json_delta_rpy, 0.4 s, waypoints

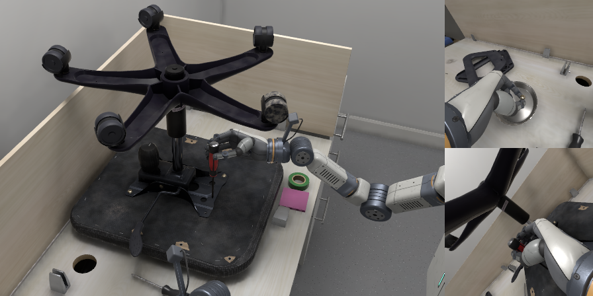R 643 -116 251, 58 82 0, 82 -58 0, 16, tips 15 31 124, 20 62 125, 4 62 125, -12 62 121, -28 60 109. L 658 296 109, 37 -33 -87, -67 -74 0, 0, tips 15 -37 123, 16 -55 125, 6 -44 68, -10 -42 60, -22 -40 55. Camera 344 779 1033, 23 -74 -63, -95 -32 3

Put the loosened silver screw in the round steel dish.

{"right": {"position": {"x": 0.1, "y": 0.0, "z": 0.1}, "grip": 0.01, "thumb": {"thumb_x": 0.2, "thumb_y": 16.8, "thumb_z": -5.0}, "index": {"index_x": 0.0, "index_y": -9.9, "index_z": -3.5}, "middle": {"middle_x": 0.2, "middle_y": -2.8, "middle_z": -1.3}, "ring": {"ring_x": 0.3, "ring_y": -4.4, "ring_z": -1.6}, "little": {"little_x": 0.1, "little_y": 0.0, "little_z": 0.0}}, "left": {"position": {"x": 6.0, "y": 33.7, "z": -16.1}, "rotation": {"roll": 1.4, "pitch": 1.0, "yaw": 4.3}, "thumb": {"thumb_x": 0.6, "thumb_y": -2.3, "thumb_z": -0.7}, "index": {"index_x": 0.6, "index_y": 2.6, "index_z": -1.1}, "middle": {"middle_x": 0.0, "middle_y": 0.1, "middle_z": -0.5}, "ring": {"ring_x": 0.0, "ring_y": 0.0, "ring_z": 0.1}, "little": {"little_x": 0.3, "little_y": 0.0, "little_z": 0.1}}}
